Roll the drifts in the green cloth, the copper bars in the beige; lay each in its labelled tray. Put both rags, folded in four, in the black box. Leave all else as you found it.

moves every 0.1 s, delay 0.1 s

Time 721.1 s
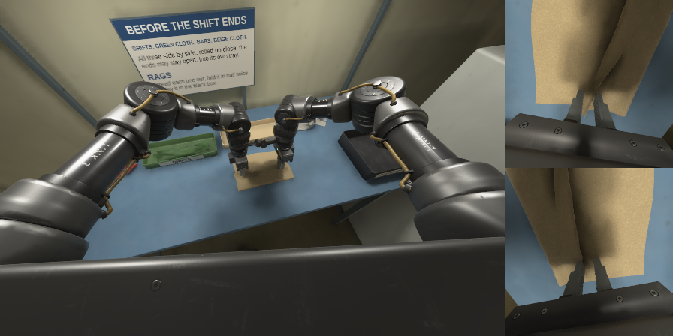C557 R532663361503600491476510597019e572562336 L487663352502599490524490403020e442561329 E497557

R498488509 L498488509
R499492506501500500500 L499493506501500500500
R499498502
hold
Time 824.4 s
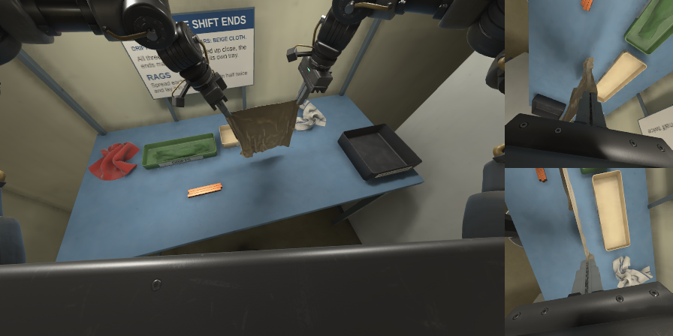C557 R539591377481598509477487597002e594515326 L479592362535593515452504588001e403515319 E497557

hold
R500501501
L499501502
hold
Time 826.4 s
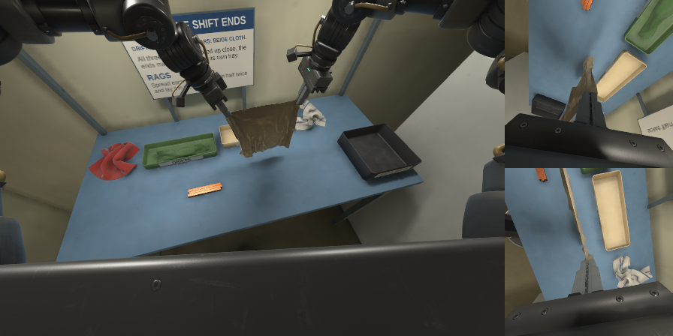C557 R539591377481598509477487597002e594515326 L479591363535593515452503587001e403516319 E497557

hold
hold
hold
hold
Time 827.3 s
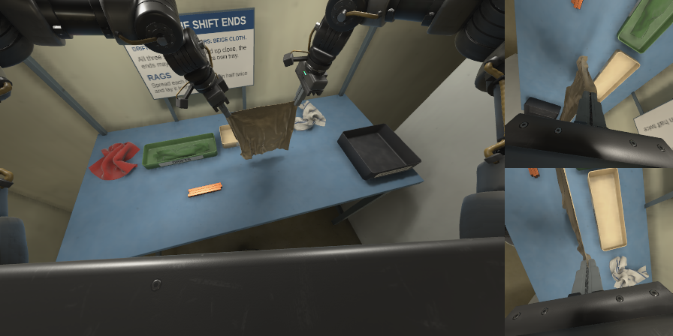C557 R538597383483598514477482596002e590519329 L478597369527594522451494587001e408517322 E497557

R494520521505501497500 L496520521506498508500e519504506
R495518518505501497500 L496519518507498507500e518504506
R497519509504500499500 L497519509
R500520499 L500520499
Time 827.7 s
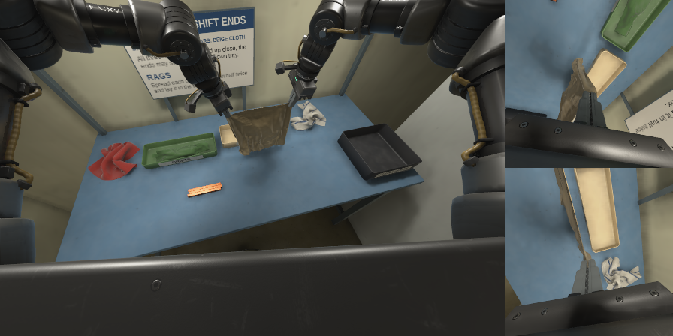C557 R536605390487597520477477595002e585523331 L477605376518594529450483585001e415520324 E497557

R502521494 L502521495
R502520493 L502520493
R503519490 L503519489
R504518485 L503518485
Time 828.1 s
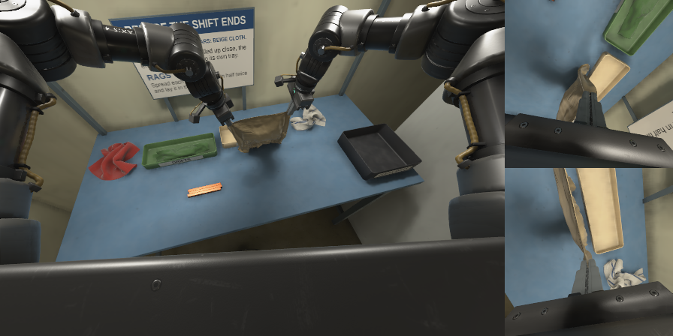C557 R537613387486597520477477595002e588528332 L478614372518594530450483585001e415525325 E497557

R504517482 L504518483
R504518482 L504518482
R504518483 L505518482500500501500
R504518483 L504518483
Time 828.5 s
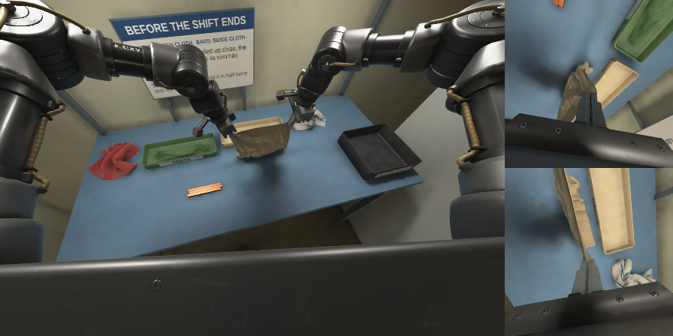C557 R538621380487597521477477595002e594532331 L479621365518594530450483585001e415529327 E497557

R504518483 L504518483
R505517483 L504518483
R505517482 L504518482
R504518482 L504517482
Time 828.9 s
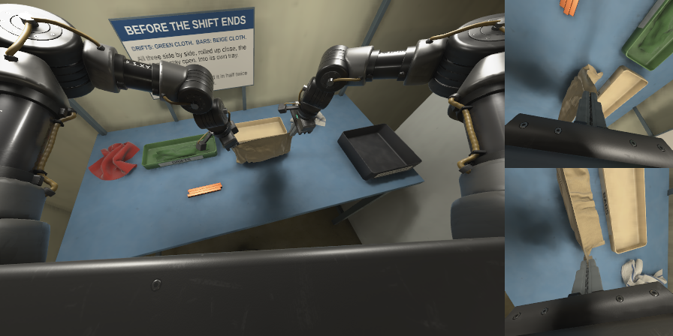C557 R540628373487597521477477595002e598536330 L481629358517594530450483585001e416534328 E497557

R504518482e507507498 L505518482
R504518481499500499500 L505517482
R505517481 L504517481499500500500e507508502
R505517481 L504517481
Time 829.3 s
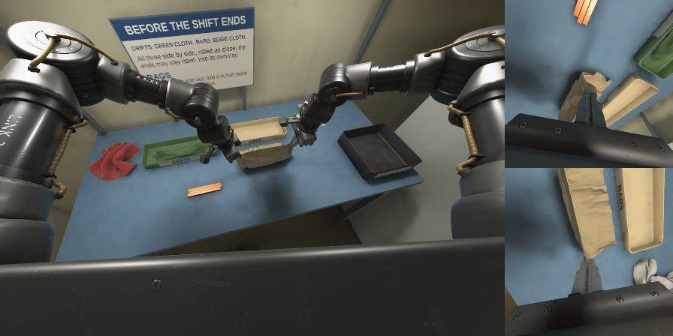C557 R542635365487597520477478595002e601540329 L483636350518594529450483585001e418538329 E497557

R505516481 L505517481499500501500
R505517481499500500500 L505517480
R505517481 L505517481
R505517481499500499500 L504517481
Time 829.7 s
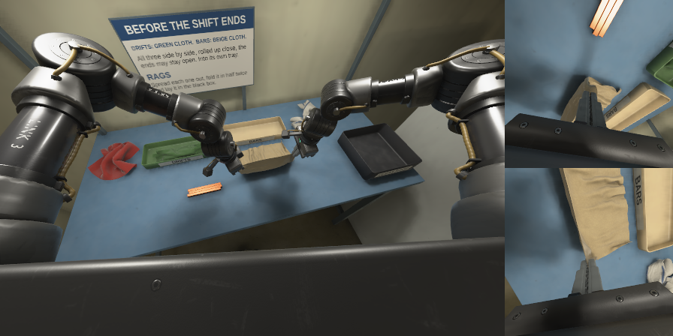C557 R544642357487597519477479595002e604544328 L485643342517594528450484585001e422543330 E497557

R504517481 L504517481499500501500
R504517481 L505517481
R505517481499500500500 L505517481
R505516482 L505516482499500500500
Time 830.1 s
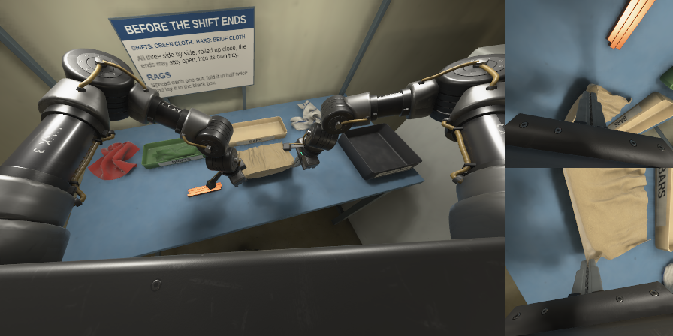C557 R546649349488598518477480595002e606550327 L487650334516595527450484585001e427549330 E497557

R505515482499500499500e502508499 L504514482
R504513483498500499500e499504500 L504512483498500501500
R503511484498500499500e498504500 L503511484498500502500
R503511484498500498500e500509500 L504511485498500502500
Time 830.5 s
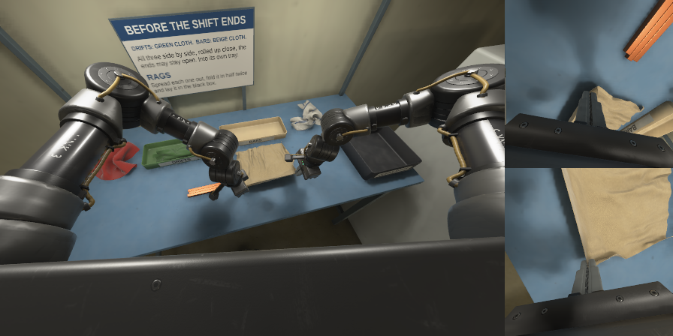C557 R548656342490598516477482596002e607553327 L489656327515596525450485585001e431555330 E497557

R504511484498500498500e500509500 L504512484498500501500
R504511485498500499500 L504512484498500501500
R504511485498500499500 L503511484498500501500
R504511484498500498500 L503511484498500502500
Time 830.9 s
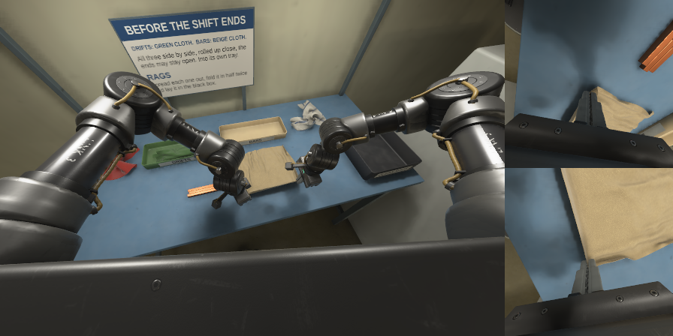C557 R550660335492599513477485596002e607557327 L491660320513597522450487586001e436559330 E497557

R504509485497500498500 L504508485497500502500
R504507486497500498500 L504506486497500502500
R503506487497500498500 L503506487497500502500
R503505486497500498500 L503506487497500502500
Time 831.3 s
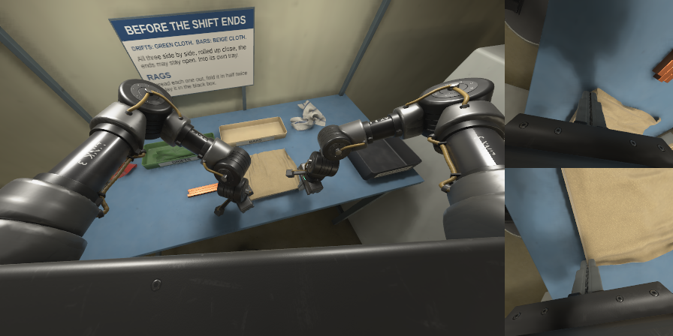C557 R551663329494599509477490597002e606559327 L492663314510598518451489586001e440562329 E497557

R503505486496500498500 L503506487497500502500
R503505488497499498500 L503505487497500502500
R502504492 L502504492
R500502497499500499500
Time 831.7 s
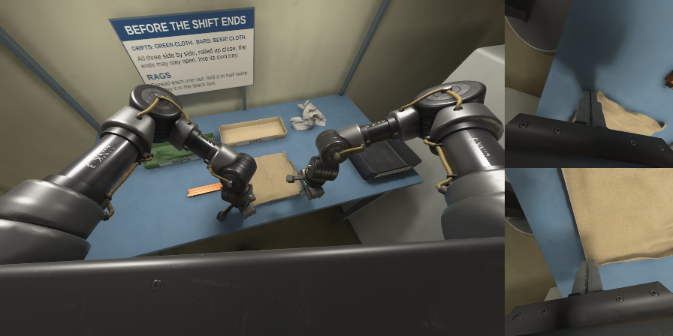C557 R552665324497600505476494597002e605561327 L493665310508599514451492587001e444564329 E497557

hold
hold
hold
hold
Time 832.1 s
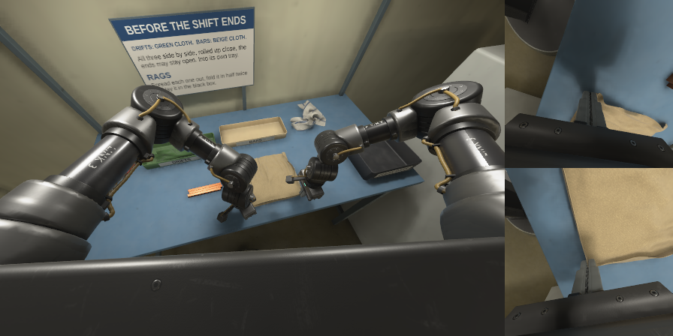C557 R552665324498600505476495597002e604561327 L493665310508599514451492587001e444564329 E497557

L500500499499500500510
L499500498499500500519
L499500497
L499499497500501500517
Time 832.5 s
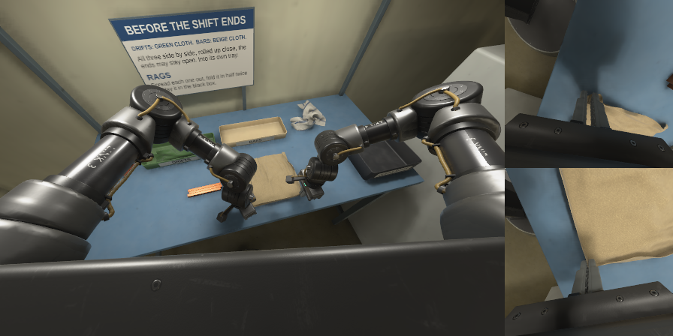C557 R552665324497600505476495597002e604561327 L493665309508599513451492587020e444564329 E497557

L497492497499503501500e502487502
L494484497497505503505e500481503
L492480497495506504500e497478503
L490481499495506504503e493480503
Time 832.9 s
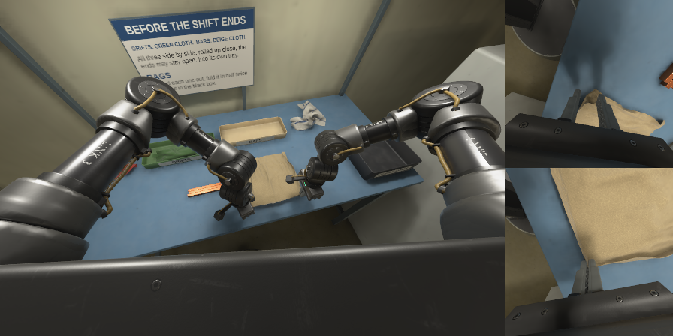C557 R552665324497600505476495597002e604561327 L491659308506599509457494590030e444558330 E497557

L479488507496505503500
L468495516498504502504
L461499520498505501500
L460500520498505501503
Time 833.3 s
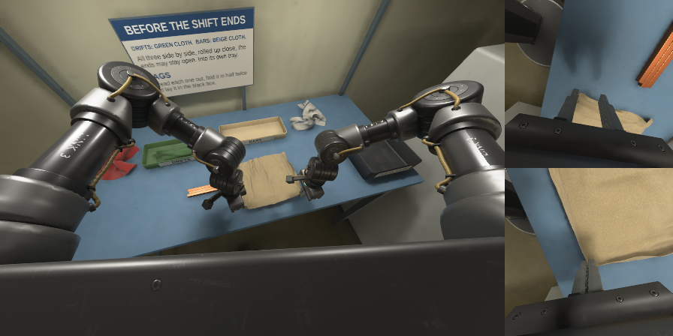C557 R552665324497600505476495597002e604561327 L479656313503600505463497593037e430553330 E497557

L461500520498505501500
L462499521499504501504
L463499520499504501500e463491493
L462499521499505501504e466489493
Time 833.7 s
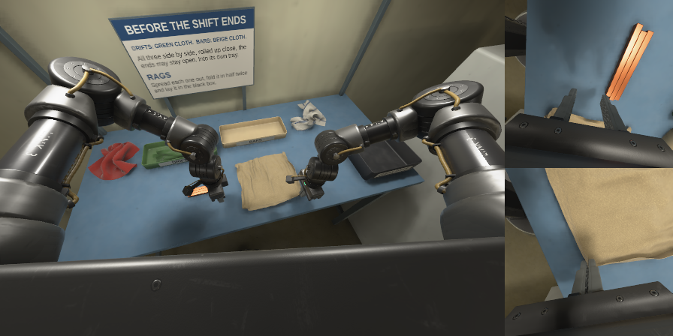C557 R552665324497600505476495597002e604561327 L463655322502600502470498595044e413550328 E497557

L461499521498505501500e465493491
L464499519498504501500e464502489
L477500512e476506491
L492501504500501501500
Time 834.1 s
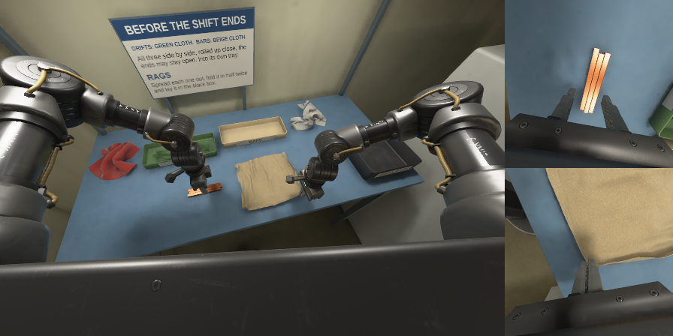C557 R552665324498600505476495597002e605560327 L449655329501600500475500597048e400549324 E497557

hold
hold
hold
R500500500
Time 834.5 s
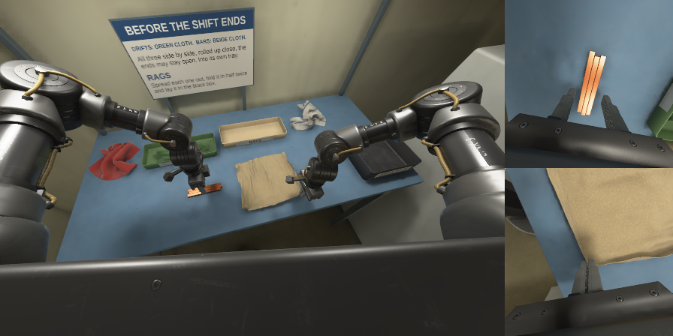C557 R552665324497600505476495597002e604561327 L449655329500600500476500597048e400550324 E497557

L499500499
hold
hold
hold
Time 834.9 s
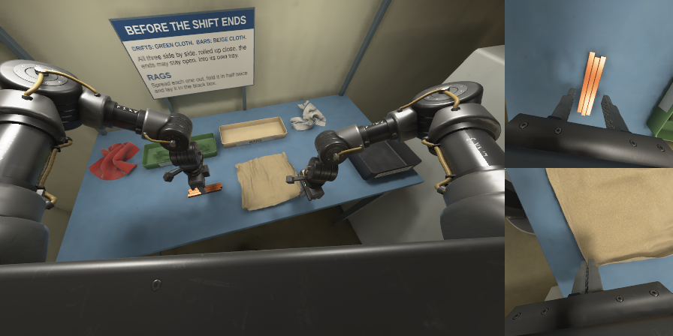C557 R552665324497600505476495597002e605561327 L449655329500600500476500597048e400550324 E497557

hold
hold
hold
hold
L500507499
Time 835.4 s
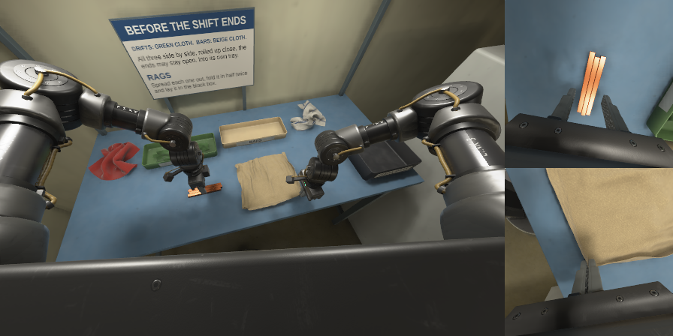C557 R552665324498600505476495597002e605561327 L449655329500600500476500597048e400550324 E497557

L499514499500500500497
L499518500
L499517501
L499514500
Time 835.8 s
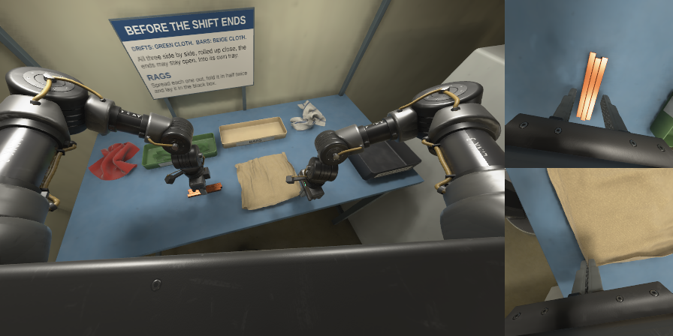C557 R552665324497600505476495597002e605561327 L449661329500600500476500597045e401555324 E497557

L500510500
L501508499
L500507500
hold
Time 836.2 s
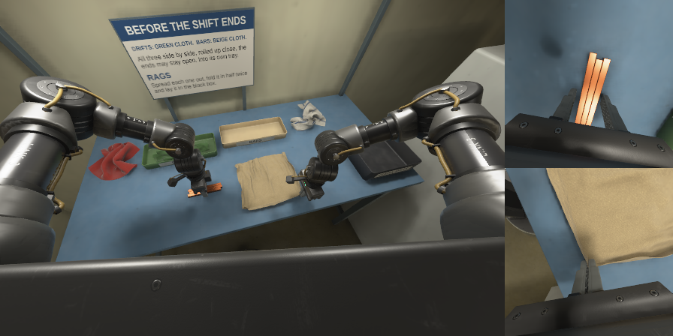C557 R552665324497600505476495597002e604561327 L449665329500600500476500597045e401558324 E497557

hold
hold
L500500499500500500490
hold
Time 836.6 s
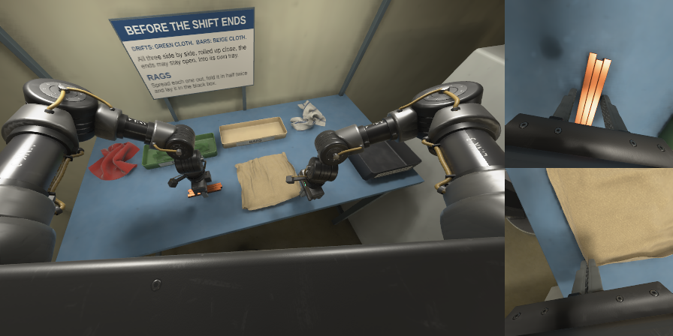C557 R552665324497600505476495597002e604561327 L448666329500600500476500597041e401558324 E497557

L500501500
hold
L500501500500500500490
hold
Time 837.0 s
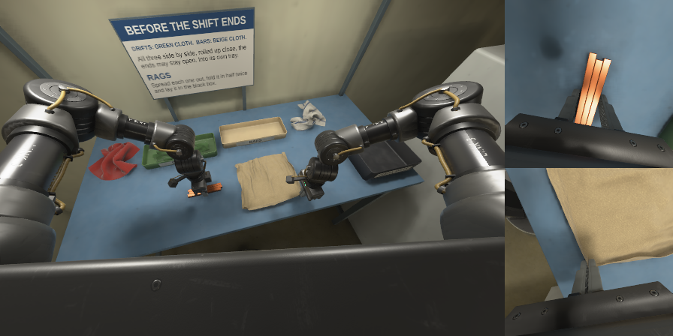C557 R552665324497600505476495597002e605561327 L448666329500600500476500597033e401558324 E497557

hold
hold
hold
hold
hold
hold
hold
hold
hold
hold
hold
hold
hold
hold
hold
hold
L500500500
hold
hold
hold
hold
hold
hold
hold
hold
hold
hold
hold
hold
hold
hold
hold
hold
hold
hold
hold
hold
hold
hold
hold
hold
hold
hold
hold
hold
hold
hold
hold
L500500500500500500482
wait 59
L502496500
L503493500
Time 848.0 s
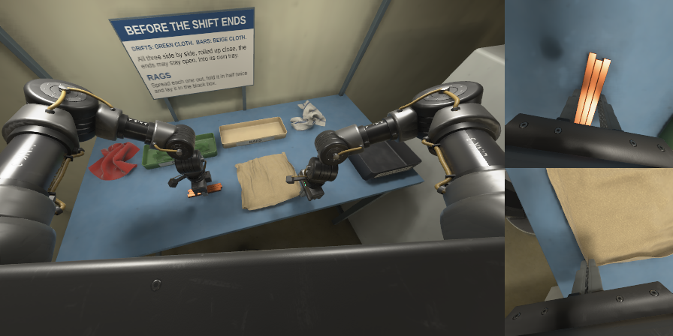C557 R552665324498600505476495597002e605561327 L449665329500600500476500597032e401558324 E497557

L504490501
L504490501
L503490501
L505490500
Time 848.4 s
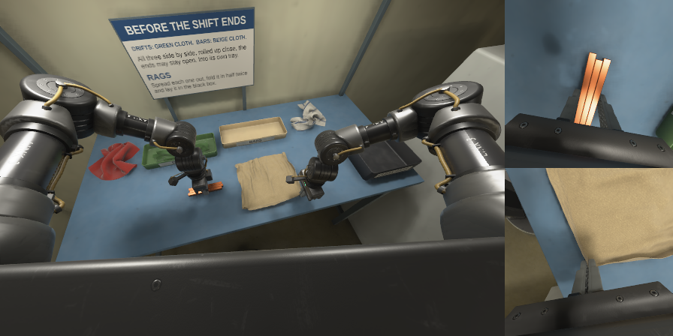C557 R552665324497600505476495597002e604561327 L450662329500600500476500597032e402555324 E497557

L516493501
L527497502
L534498502
L535498502
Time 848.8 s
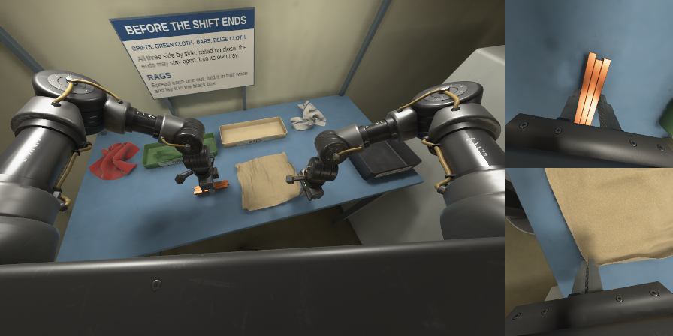C557 R552665324498600505476495597002e605561327 L460660330500600500476500597032e411555327 E497557

L534498502
L533498502
L533498502e533498505
L534498502
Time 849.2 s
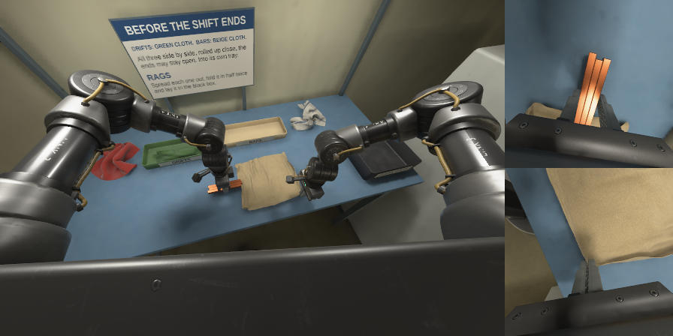C557 R552665324498600505476495597002e605560327 L474660331500600500476500597032e424556330 E497557

L533498503
L534498503
L533498502
L534497502
